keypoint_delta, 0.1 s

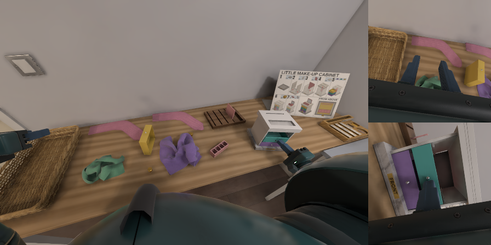R 488 504 376, -25 1 97, 0 -100 1, 0. L -455 286 247, -13 55 82, 99 0 16, 38. Base. Head -15 44. Camera 587, 0 69 72, 100 0 0

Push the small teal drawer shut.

R501500503 B500500500 E501500
